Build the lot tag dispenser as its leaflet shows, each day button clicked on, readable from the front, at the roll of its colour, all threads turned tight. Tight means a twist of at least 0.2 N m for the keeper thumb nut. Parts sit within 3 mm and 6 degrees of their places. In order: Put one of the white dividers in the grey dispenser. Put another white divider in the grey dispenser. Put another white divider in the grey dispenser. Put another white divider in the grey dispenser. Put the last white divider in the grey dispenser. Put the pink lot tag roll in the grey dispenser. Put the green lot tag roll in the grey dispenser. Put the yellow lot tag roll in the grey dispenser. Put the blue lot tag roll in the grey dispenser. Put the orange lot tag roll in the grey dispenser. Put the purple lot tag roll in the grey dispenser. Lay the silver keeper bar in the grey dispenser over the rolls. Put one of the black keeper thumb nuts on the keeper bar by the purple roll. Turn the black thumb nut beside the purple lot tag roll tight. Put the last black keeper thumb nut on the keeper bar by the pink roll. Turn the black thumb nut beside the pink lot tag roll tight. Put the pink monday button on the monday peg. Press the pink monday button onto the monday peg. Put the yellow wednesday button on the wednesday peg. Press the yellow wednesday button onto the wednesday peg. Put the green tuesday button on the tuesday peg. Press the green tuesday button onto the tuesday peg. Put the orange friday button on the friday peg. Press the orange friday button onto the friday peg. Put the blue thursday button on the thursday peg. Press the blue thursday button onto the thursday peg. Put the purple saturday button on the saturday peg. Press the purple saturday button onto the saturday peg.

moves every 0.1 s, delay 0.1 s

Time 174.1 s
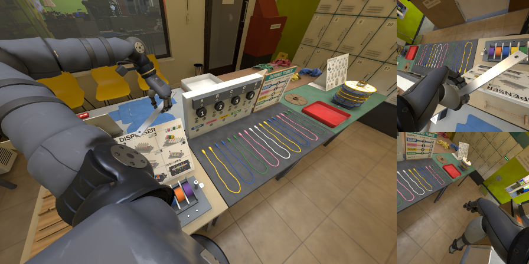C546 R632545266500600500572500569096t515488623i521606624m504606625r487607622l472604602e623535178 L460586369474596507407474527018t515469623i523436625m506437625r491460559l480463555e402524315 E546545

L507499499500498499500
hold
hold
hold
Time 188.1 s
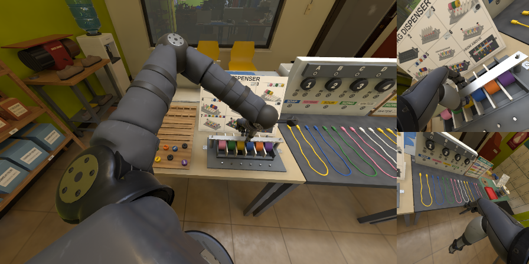C546 R632545266500600500572500569096t515488623i521606624m504606625r487607622l472604602e623535178 L555611349500600497493497400024t515472624i523434625m506434625r490460559l480463555e484528348 E546545

L500488500l499499502
L500490501l499499502
L500495500i501499500r500500502l500499502
Ll500499502
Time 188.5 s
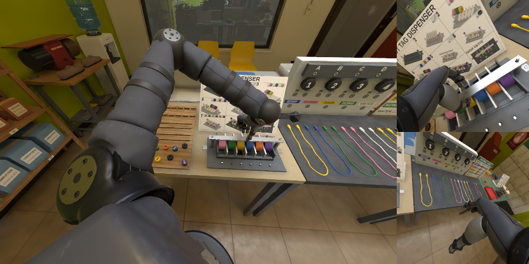C546 R632545266500600500572500569096t515488623i521606624m504606625r487607622l472604602e623535178 L555607349500600497493497400034t515478624i523429625m506429625r491460561l479462557e483526348 E546545

Lr500500502
Lr500500502
Ll500500501
Lr500500502
R500499500 L500498500
R500494500e500495500 L500493500r499500502e498495500
R499487500e500487500 L500487500e498488500
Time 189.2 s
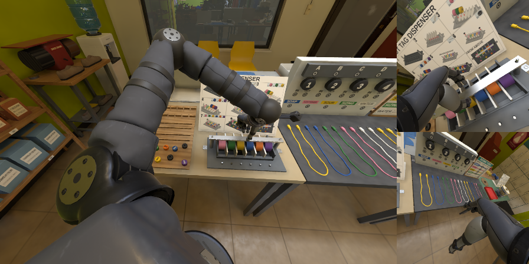C546 R632545266500600500572500569096t515488623i521606624m504606625r487607622l472604602e623535178 L555607349500600497493497400035t515478624i524429625m506429625r491460565l479461560e483525348 E546545

R499481500e500481500 L500481500e498482500
R499476500e500479501 L499476500500501500500e498478500
R500474500e500477502 L500474500e498477500
R500477500e500478501 L500477500e499478500
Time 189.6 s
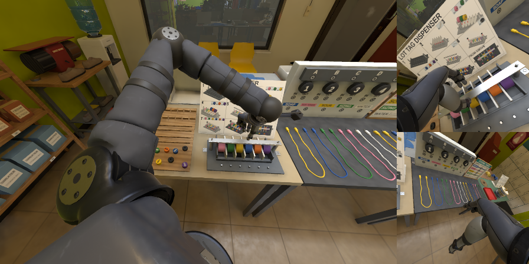C546 R632544266500600500572500569096t515488623i521606624m504606625r487607622l472604602e623534179 L555605349500600497492497400035t515478624i524429625m506429625r490460566l478461560e482525348 E546545

R500479500e500479500 L500480500e500479500
R500480500e500480500 L500480500e500479500
R500479500e500479500 L500479500e500479500
R500479500e500479500 L500479500e500479500
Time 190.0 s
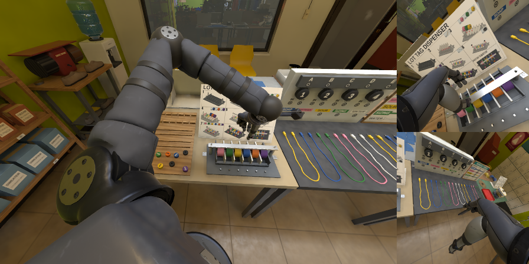C546 R632543266500600500572500569096t515488623i521606624m504606625r487607622l472604602e623534179 L555605349500600497492497400035t515478624i524429625m506429625r490460566l478461560e482525348 E546545

R500479500e500479500 L500479500e500479500
R500480500e500480499 L500480500e500480500
R500480500e500480500 L499480500e500480500
R500480500e500480500 L499480500e500480500
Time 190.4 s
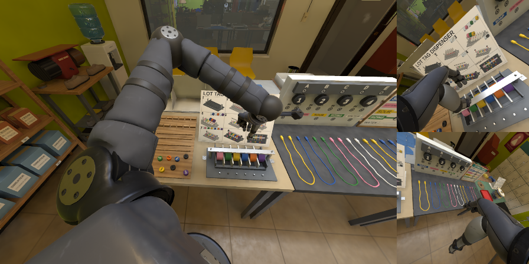C546 R632543266500600500572500569096t515488623i521606624m504606625r487607622l472604602e623534179 L555605349500600497492497400035t515478624i524429625m506429625r490460566l478461560e482524348 E546545

R499479500e500480500 L500480500e500480500
R499480499e500480500 L500481500e500481500
R500484500e500482498 L500484499e501482501
R500491500e501487498 L500490499e502487501
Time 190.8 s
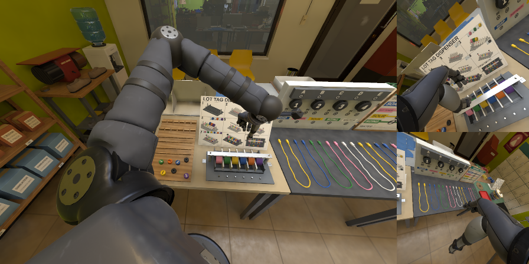C546 R632543266500600500572500569096t515488623i521606624m504606625r487607622l472604602e623534179 L555605349500600497492497400035t515478624i524429625m506429625r490460566l478461560e482524348 E546545

R500497500
hold
hold
hold
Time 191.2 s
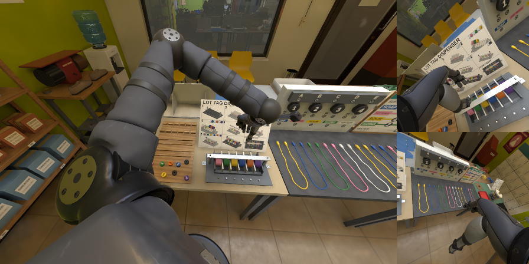C546 R632545266500600500572500569096t515488623i521606624m504606625r487607622l472604602e623535178 L555607349500600497492497400035t515478624i524429625m506429625r490460566l478461560e483526348 E546545

hold
Li500499500
Lt500506502i499492502m500507497
Lt499517502i496480502m499519482
Lt500526501i496472500m499527463
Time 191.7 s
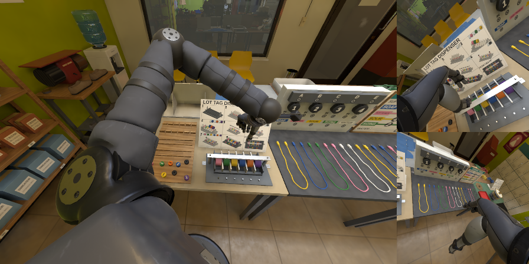C546 R632545266500600500572500569096t515488623i521606624m504606625r487607622l472604602e623535178 L555606349500600497492497400038t515481625i524424627m506433623r490460566l478461560e483526348 E546545

Lt500527498i495475497m500520456
Lt500519497i494485496m501507472
Lm501502488
Lm501500495
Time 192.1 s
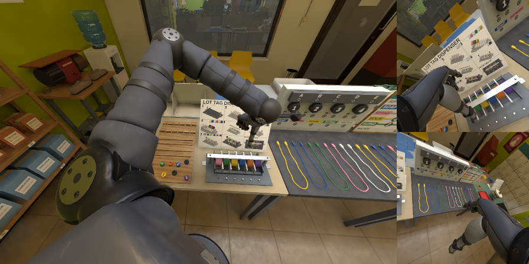C546 R632545266500600500572500569096t515488623i521606624m504606625r487607622l472604602e623535178 L555606349500600497492497400069t515511624i517396625m506456579r490460566l478461560e483525348 E546545

Lm500500496
L495501500500499500500t500493501i500506501
L484505501500497500500t500485501i500512501
L471509501500495500500t500484501i500512500
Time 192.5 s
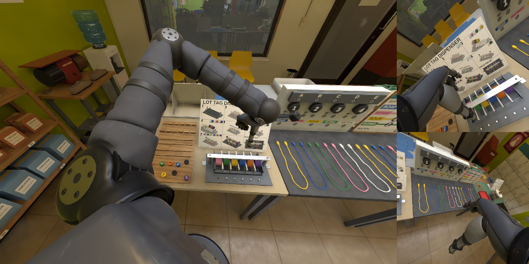C546 R632545266500600500572500569096t515488623i521606624m504606625r487607622l472604602e623535178 L554607349500600497493497400065t515508624i515401626m506456575r490460566l478461560e482526348 E546545

L459512501500493500500t500487500
L453514502501492500500t500487500i500508499
L451515502501491500500t500486500i500512500e469498502
L451515502500491500500t500487500i500513500e469498500
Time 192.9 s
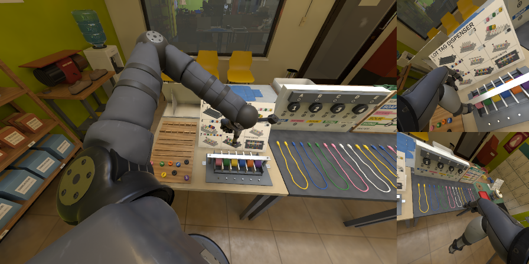C546 R632545266500600500572500569096t515488623i521606624m504606625r487607622l472604602e623535178 L536612350500600498503498400041t515490624i515414625m506456575r490460566l478461560e471527350 E546545

L451514501500491500500t500495500e469497498
L451515501500491501500t501494499i501507499m500500499r500500499l500499499e468500498
L451515501501491501500t500502500i500501500r501500500l501500500
L451515502501491501500t500498500i500503500
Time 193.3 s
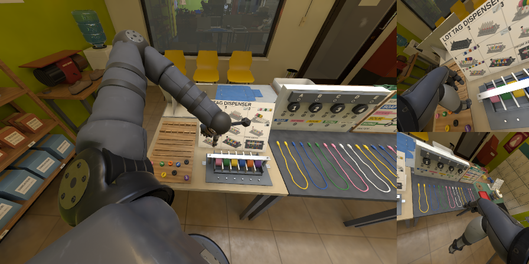C546 R632545266500600500572500569096t515488623i521606624m504606625r487607622l472604602e623535178 L515619351501600498517498401024t515480624i516426625m506456574r490460566l478461559e457527350 E546545

L450515502501492500500t500493499i500508499r500499500
L451515502500492500500t500499500i499500500m500500501
L453514501500492501500t500492499i500507499m501500500r499500500
L457513501501492501500t500502501i500498501m500500501
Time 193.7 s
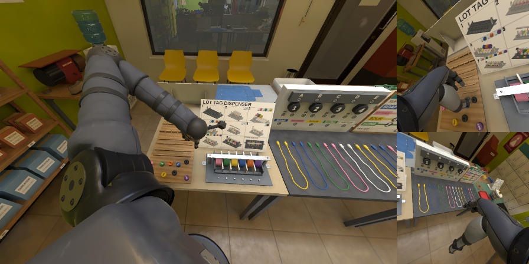C546 R632545266500600500572500569096t515488623i521606624m504606625r487607622l472604602e623535178 L494625351501600499529499404020t515477624i515429625m506456574r490459566l479461560e437535347 E546545

L463511501501493501500i500499501
L471509501501494500500e451547474
L479507501500496500500e460550472
L485505500e474539477
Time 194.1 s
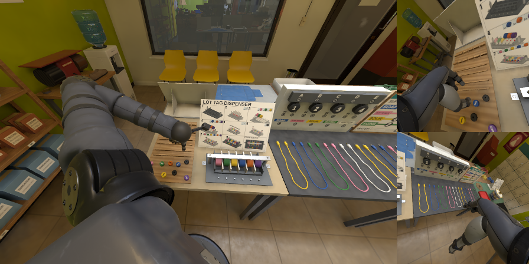C546 R632545266500600500572500569096t515488623i521606624m504606625r487607622l472604602e623535178 L480630352501600500538499407021t515478624i515428626m506456575r490460566l479461560e416550338 E546545

L493502500500499501500e489519488
Le499505498
hold
hold
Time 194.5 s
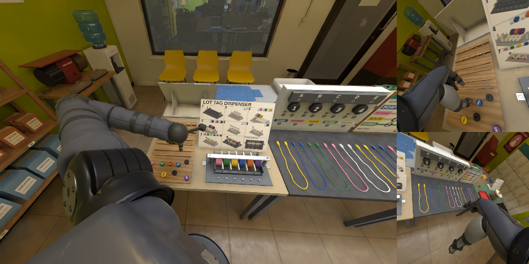C546 R632545266500600500572500569096t515488623i521606624m504606625r487607622l472604602e623535178 L477631352500600500539499408021t515478625i515428626m506456575r490460566l479461560e409561332 E546545

hold
L499499500
hold
L500500500
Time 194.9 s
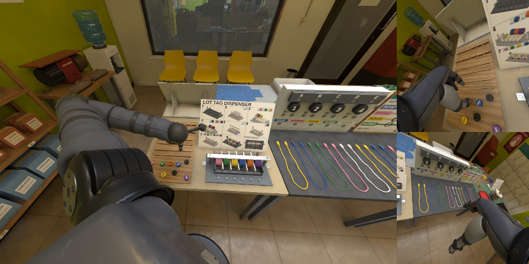C546 R632545266500600500572500569096t515488623i521606624m504606625r487607622l472604602e623535178 L477630352500600500539499408021t515478625i515428626m506456575r490460566l479461560e409562332 E546545

L500501500
L500502499
L501503499500499499500e501500501
L501503499e502501501
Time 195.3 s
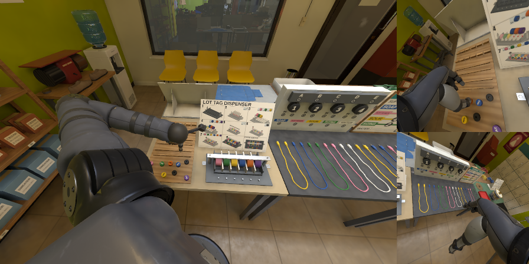C546 R632545266500600500572500569096t515488623i521606624m504606625r487607622l472604602e623535178 L477631352500600500539500408021t515478625i515428626m506456575r490460566l479461560e409561332 E546545

L501504499499499499500e501503500
L501504498e501504500
L502505498499499499500e501503501
L502505498499499499500e502504501
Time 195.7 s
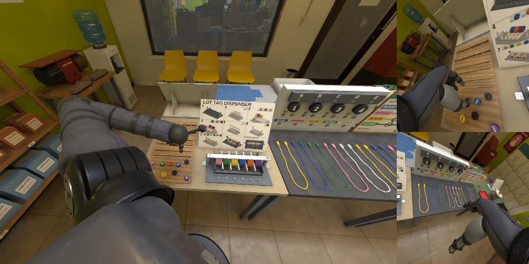C546 R632545266500600500572500569096t515488623i521606624m504606625r487607622l472604602e623535178 L478633351502600499540498408021t515478625i515428626m506456575r490460566l479461560e409562332 E546545

L503505498e501506501
L503506498499499499500e503504502
L504507498e504504503
L504507497499500499500e504505502
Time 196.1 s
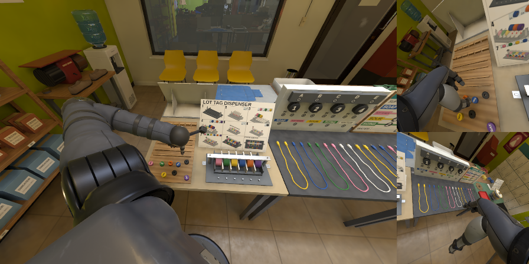C546 R632545266500600500572500569096t515488623i521606624m504606625r487607622l472604602e623535178 L479635350503600497541496409021t515478625i515428626m506456575r490460566l479461560e410564333 E546545

L505506497499500499500e503503503
L504506497e505502504
L505506498499500500500e506503505
L505506498e506503505
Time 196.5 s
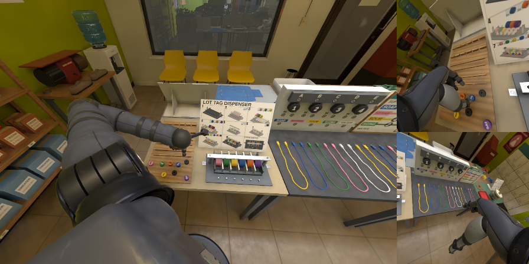C546 R632545266500600500572500569096t515488623i521606624m504606625r487607622l472604602e623535178 L481638349504600496541495409021t515478625i515428626m506456575r490460566l479461560e412566334 E546545

L505506498499500499500e506502504
L505505498e506499505
L504505499500501500500e505499505
L504504500e506499505
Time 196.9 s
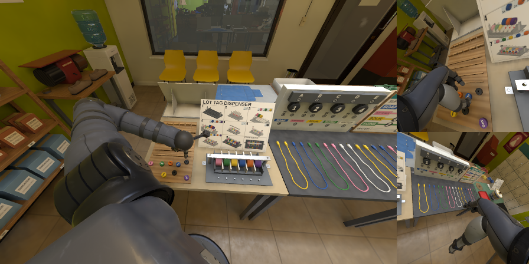C546 R632545266500600500572500569096t515488623i521606624m504606625r487607622l472604602e623535178 L483640348505600495541494409021t515478625i515428626m506456575r490460566l479461560e415567336 E546545

L504504500500501501500e507501505
L504503501e507500505
L502503501501501501500e506497505
L502502501e506496505
